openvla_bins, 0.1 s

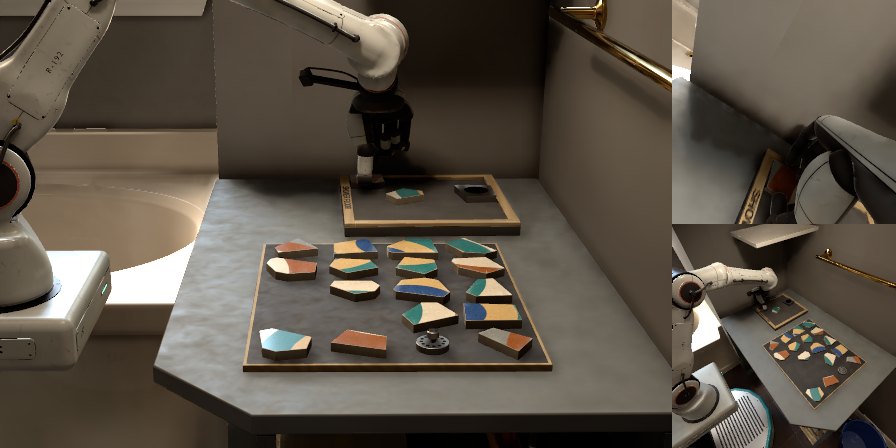R 50 -75 1831, -1 95 32, 7 -32 94, 28, tips 23 32 155, 23 101 156, 9 61 100, -14 57 88, -30 56 80. Base. Camera 535, 0 -95 -32

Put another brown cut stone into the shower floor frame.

128 128 128 128 128 128 52 128 128 128 128 128 128 128 128 129 128 128 130 128 128 129 128 128 128
